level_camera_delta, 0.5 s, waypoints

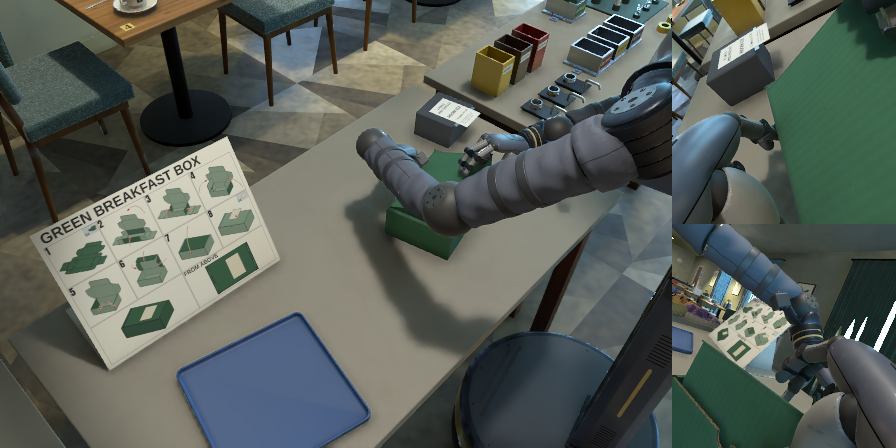R 317 947 1056, -62 68 -38, -72 -69 -5, 61, tips 13 8 125, 24 84 125, 6 84 126, -10 40 69, -21 39 60. L 171 1015 1108, 15 99 0, -47 7 -88, 96, tips 15 12 123, 24 -108 124, 6 -107 125, -10 -40 66, -22 -40 59. Base. Camera 1071, 0 72 69, 100 0 0

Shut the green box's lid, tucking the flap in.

R513499494508519464506t502497500i500504500m500504500r500500497l500500500 L501500500500501500500t500500500i502501500m500501501r500500500l500500500 B500500500
